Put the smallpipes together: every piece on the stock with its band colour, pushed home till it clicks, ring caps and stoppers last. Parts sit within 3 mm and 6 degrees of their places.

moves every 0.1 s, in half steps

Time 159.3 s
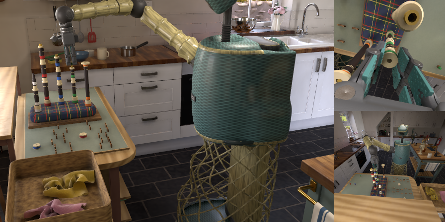C522 R372611707505600501468501595024e454552791

R501508498
R500506500
hold
hold
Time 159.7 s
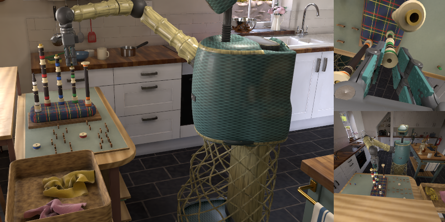C522 R373612707504600501468500595024e454553791

R501504498502528501500
R501504498502544501500
R501504498500500500500
R500504500498448499500
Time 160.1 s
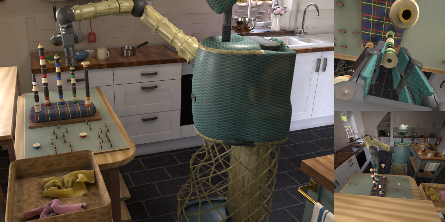C522 R373612706504600501479500598024e455551791

R499504502497424498500
R500504500497424498500
R500504500498452499500
hold
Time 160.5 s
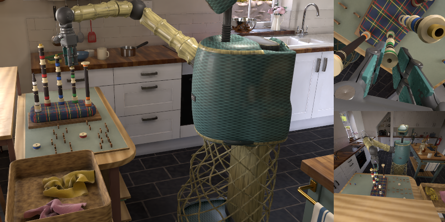C522 R373612707505600501436502576024e453555792

R501504498500496500500
hold
hold
R498504499502536501500
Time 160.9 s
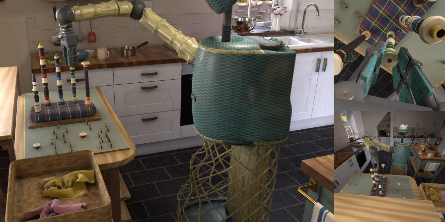C522 R373612707504600502438502578024e453555792

R498504499502570501500
R500504500503582502500
R500504500504570501500
R500504500500514500500
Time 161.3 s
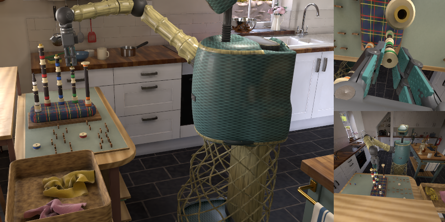C522 R373612706504600501484499599024e455551790

R498504499498456499500
R500504500498458499500
R500504500
hold
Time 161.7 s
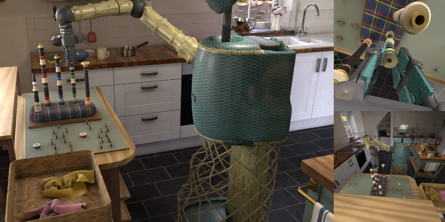C522 R372612707505600501462500593024e454553791

R501500498500498500500
hold
hold
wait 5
R501508498499500504500
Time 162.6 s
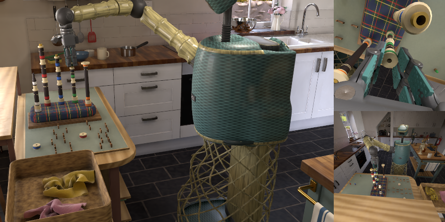C522 R373612707505600501462500592024e454553791

R501516498497500508500
R502520501498500506500
R500524500
R498522499
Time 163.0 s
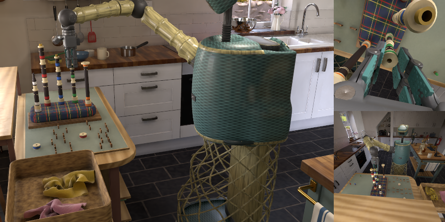C522 R373614707500600500462500592024e455553793

hold
hold
hold
R499510502
R499500502
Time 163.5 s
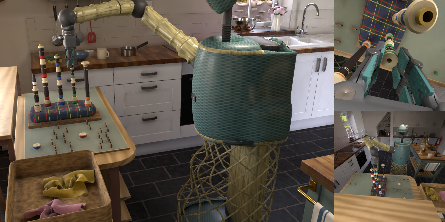C522 R373614706500600500462500592024e455553793

R499498502
hold
hold
hold
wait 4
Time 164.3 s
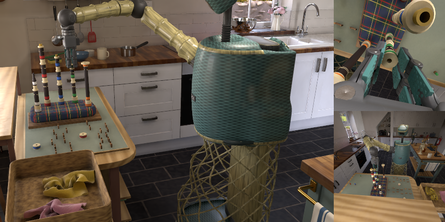C522 R373614707501600500462500592024e455553793

R500498500500500500516
hold
R503498499
hold
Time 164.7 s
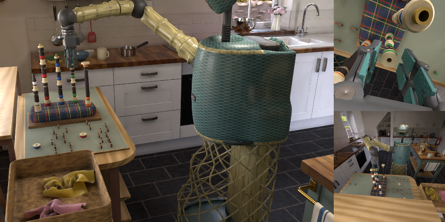C522 R373614707501600500462500592040e455553793

hold
hold
R499482497500500500514
R500466493500504500500
R503460466500518500500e496482473
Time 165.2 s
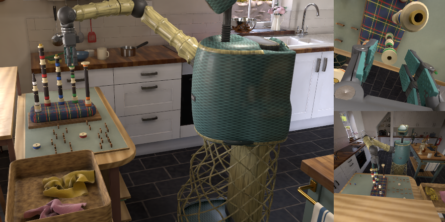C522 R372610706501600500463500593055e456552792

R504466436502532501500
R501482405501542506500
R499498385500548512500
R495514380500546514500
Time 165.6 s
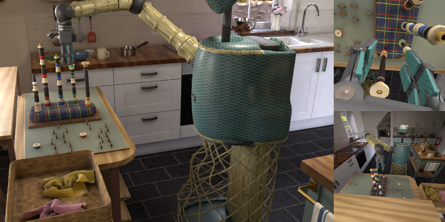C522 R373606687497600501492499600054e453545778

R489526382501546513500
R483540391500544512500
R480550396500540512500
R479558400502540511500
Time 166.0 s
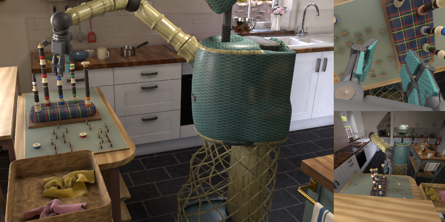C522 R369614663489599504526499597054e447540755

R477564404501540510500
R474570404500542507500
R474574409499544504500
R472578408499546502500
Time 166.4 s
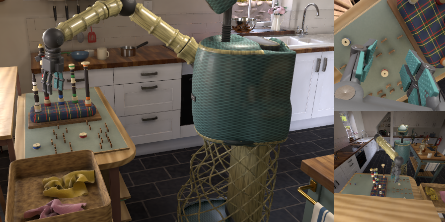C522 R364629642487599509556499583054e441545730

R471578409497546501500
R472580412497548501500
R472582415496548499500
R474588416492546497500
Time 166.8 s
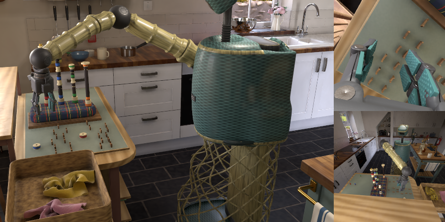C522 R359644624491599512579500561054e436559705

R472588422489542495500
R475580436487532494500
R480568451484524495500
R486546470488514497500
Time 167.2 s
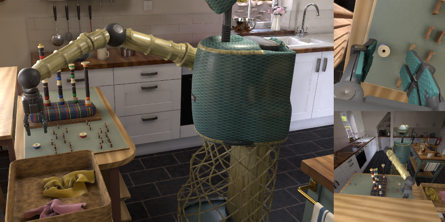C522 R353663607499600504594499535054e431577692

R490526486491506499500
hold
R499502502
hold
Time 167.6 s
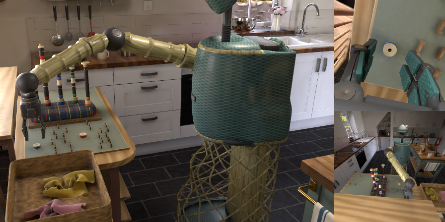C522 R351667605500600500595500532054e430581691

hold
R500500500
hold
R500500500
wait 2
R502518501500502500500
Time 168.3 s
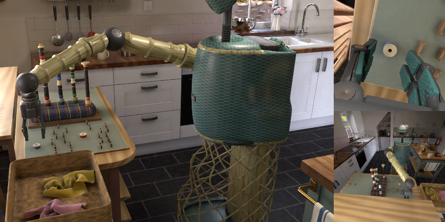C522 R351667605500600500595500532054e430581691

R502534501497502501500
R500544500
R500542500
R503536499
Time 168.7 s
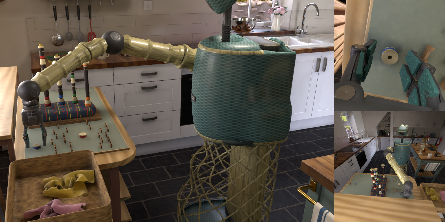C522 R351677605500600499595501531054e429585692

R502524501
R500512500
hold
hold
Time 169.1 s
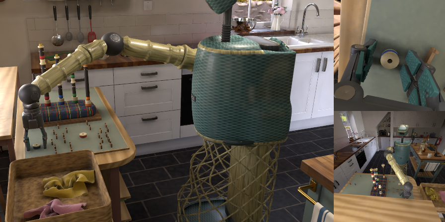C522 R351679605500600499595501531054e428587691

hold
R500498500500500500460
R500500500500500500460
R502500501500500500460
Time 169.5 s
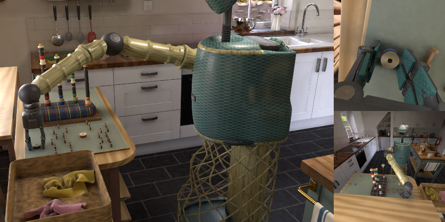C522 R351679605500600499595501531029e428587691

R502500501500500500460
hold
hold
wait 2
R500480500
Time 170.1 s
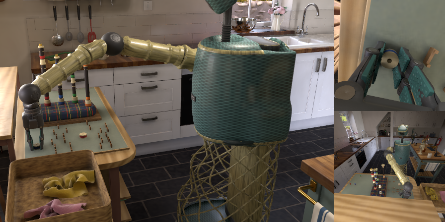C522 R352679605500600499595501531026e428586692

R501458503500498500500
R503424514500492500500
R505402529500484500500
R504392553501472498500
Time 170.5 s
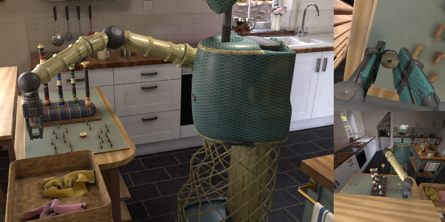C522 R352664609499600499593501537026e430577697

R507400574501462498500
R508404582499456497500
R509404585499454497500
R509404585499454497500e514448584
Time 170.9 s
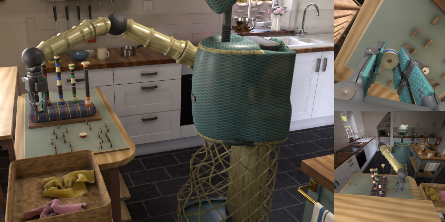C522 R354642626500600499576501565026e431563716

R510406583501454496500e519452577
R509406585502454497500
R507406584501456498500
R507404584499454497500
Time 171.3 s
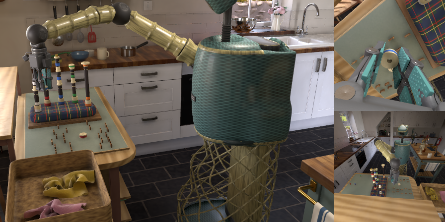C522 R355621645501600499550500587026e436553733

R510406583499454497500
R509406585501454498500
R511406586502454497500
R510414590502454497500
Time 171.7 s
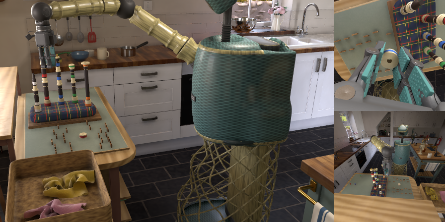C522 R357603661502600499521500598026e441548749

R508426596501452498500
R508450604499454497500
R511474603499460497500
R508492589501468498500
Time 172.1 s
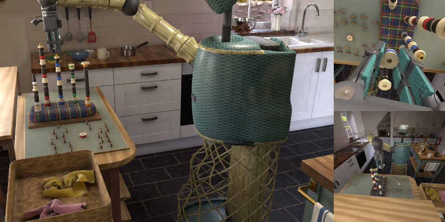C522 R360589686504600500483501598026e446547766

R508502572501474498500
R506508552501484498500
R504512538501492498500
R502512526500496500500
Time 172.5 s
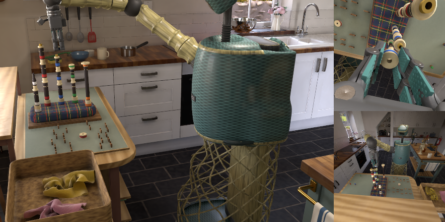C522 R361590699504600501469500595026e449549776

R502510516
R502504508
R502502504
hold
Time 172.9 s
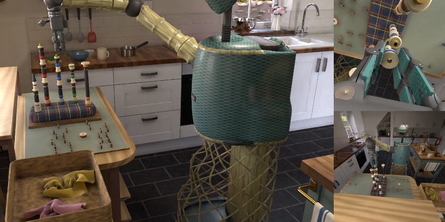C522 R362592701504600501469501595026e449550779

hold
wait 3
R502500497
hold
hold
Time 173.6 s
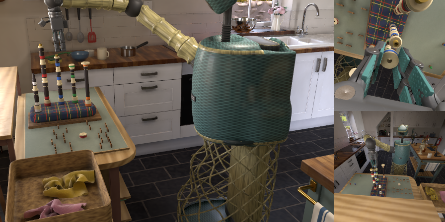C522 R362592701504600501469501595026e449550779

hold
R487502498503500499500
R475508498
R473514497501500498500
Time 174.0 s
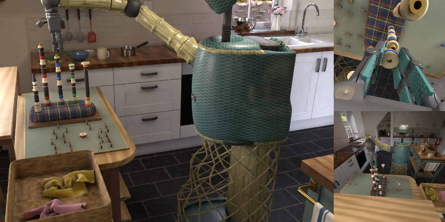C522 R358593701505600502469500595026e448550776

R482516498
R491512499
R498508499
R501508498
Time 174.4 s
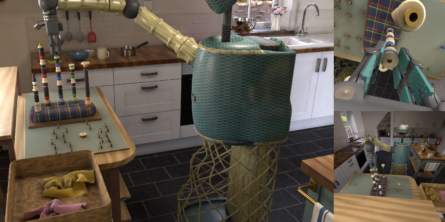C522 R356596701505600502469500595026e446552775

R500510500
R500506500
hold
hold
R500506500503526499500
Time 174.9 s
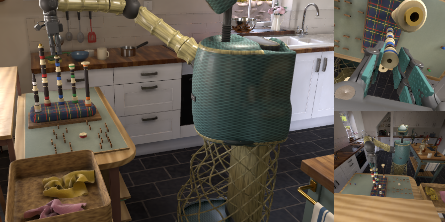C522 R356596701505600502471500596026e446552775

R500506500503544499500
R501506498500502500500
R501506498497446498500
R500506500497422498500
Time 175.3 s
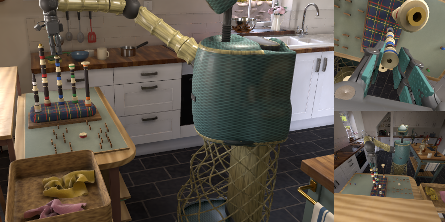C522 R356596701505600502460500592026e446552775

R500506500497424498500
R501502498497452498500
hold
R501498498500498500500
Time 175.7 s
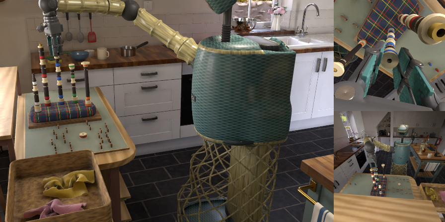C522 R356597701505600502435502576026e445555776

hold
R501500498
R501506498498500506500
R501514498496500509500
R502522501
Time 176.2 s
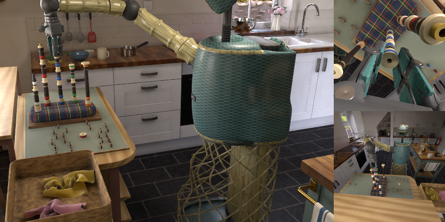C522 R357598701501600501435500576026e446555778

R500526500499500502500
R498522499
R498520499
hold
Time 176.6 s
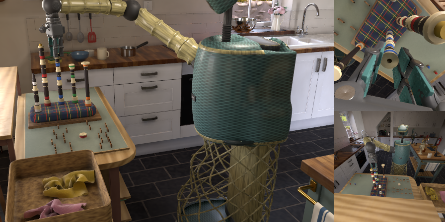C522 R357599701500600501435500576026e446555779

hold
R497508501
R498498499
R500496500
hold
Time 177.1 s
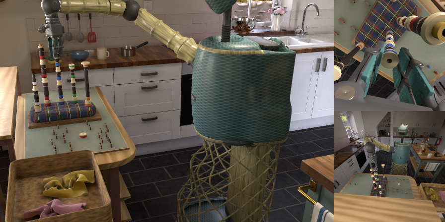C522 R356599701501600500435500576026e446555779

hold
hold
R501496498500500500516
hold
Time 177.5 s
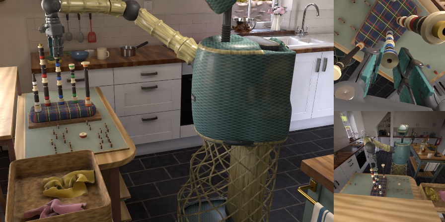C522 R356599701501600500435500576029e446555779

hold
hold
hold
hold
hold
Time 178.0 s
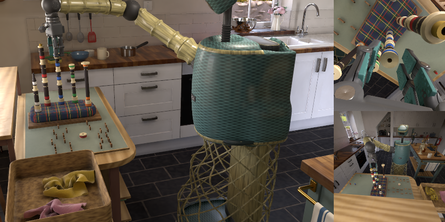C522 R357599701501600500435500576042e446555779

R501482498500500500515
R502464494500502500500
R518456469502514501500
R538460439502528501500
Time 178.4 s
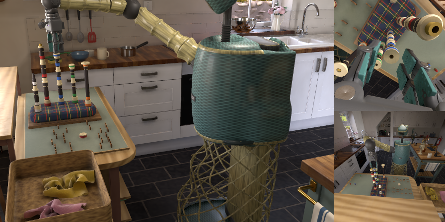C522 R358593699501600501439500579043e447552776

R553480413500540500500
R559508400500548500500
R557540403500552500500
R550562413500552500500
